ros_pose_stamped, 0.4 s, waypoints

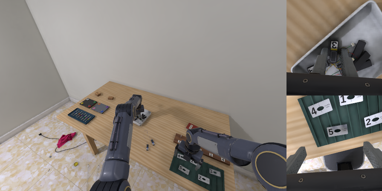R 441 68 921, 0 0 -100, 0 -100 0, 110. L 608 566 822, 13 11 -99, 75 -66 3, 24. Camera 43 57 1603, 63 50 -59, 62 -79 0
right_pose: {position: {x: 0.4409, y: 0.0684, z: 0.9209}, orientation: {x: 1.000, y: 0.000, z: -0.001, w: 0.001}}
right_gripper: {position: 0.1100}
left_pose: {position: {x: 0.6082, y: 0.5657, z: 0.8220}, orientation: {x: -0.907, y: -0.413, z: -0.082, w: 0.023}}
left_gripper: {position: 0.0244}

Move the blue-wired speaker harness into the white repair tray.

right_pose: {position: {x: 0.4408, y: 0.0684, z: 0.9209}, orientation: {x: 1.000, y: 0.000, z: -0.001, w: 0.000}}
left_pose: {position: {x: 0.5970, y: 0.5438, z: 0.8747}, orientation: {x: -0.906, y: -0.416, z: -0.079, w: 0.022}}
left_gripper: {position: 0.0304}
